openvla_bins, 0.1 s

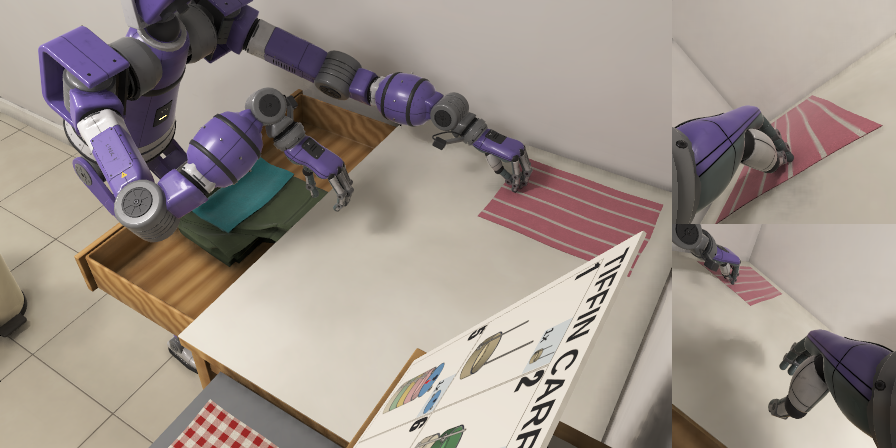R -15 -59 1281, 9 75 66, 89 23 -39, 47, tips 15 16 124, 21 78 125, 4 78 125, -13 78 122. L 400 -85 1414, 40 82 41, -72 1 69, 0, tips 13 -52 121, 21 -48 124, 4 -53 125, -12 -48 122. Base. Camera 1744, -3 -73 -68

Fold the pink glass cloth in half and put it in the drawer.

128 128 128 128 128 128 127 128 128 128 128 128 128 128 128 128 128 128 128 127 128 129 128 128 128 0 128 128 128 128 128 128 128 128 128 128 128 128 128 128 128
